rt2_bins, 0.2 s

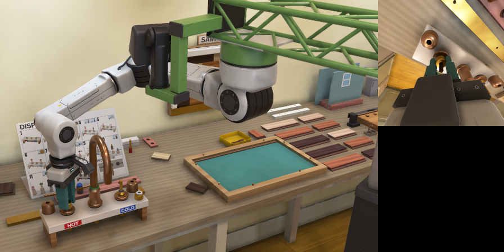R 694 312 902, 0 -1 -100, 43 -90 0, 26. Base. Camera -320 948 1670, 60 -68 -41, -74 -67 3

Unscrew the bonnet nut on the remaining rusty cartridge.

0 128 128 128 129 127 170 145 128 128 128
